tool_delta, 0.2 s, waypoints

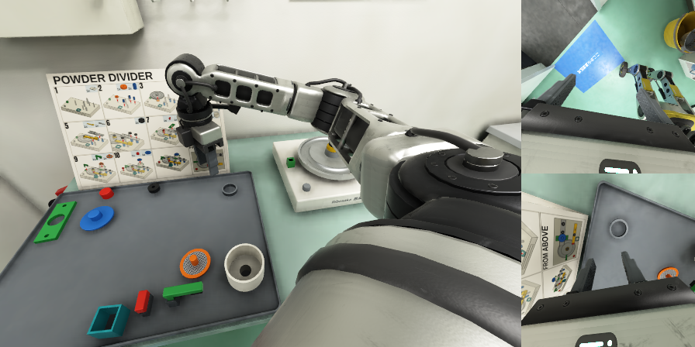R -132 324 394, 1 100 0, 66 -1 -75, 47. L -428 223 -287, 0 100 0, 68 0 73, 110. Base. Head -47 42. Camera 420, 0 67 74, 100 0 0

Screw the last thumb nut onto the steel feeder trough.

R481488504501499482500 L500500500 B500500500
